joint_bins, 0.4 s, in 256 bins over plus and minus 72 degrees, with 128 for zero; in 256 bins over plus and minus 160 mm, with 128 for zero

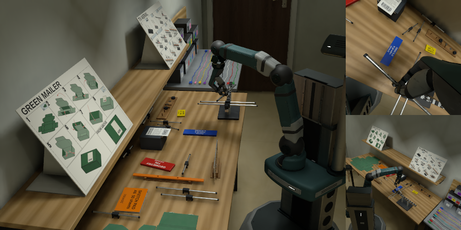R joints 75 6 78 96 -18, 167 -372 212, -33 50 -80, 44 -67 -60, 0, tips 16 38 125, 16 56 126, 7 45 63. Torso joints 319. Base. Camera 1301 1064 1025, -44 -77 -45, -85 52 -7

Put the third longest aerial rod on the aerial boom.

135 136 120 132 154 0 128 128 128 128 128 128 128 128 128 128 128 128 128
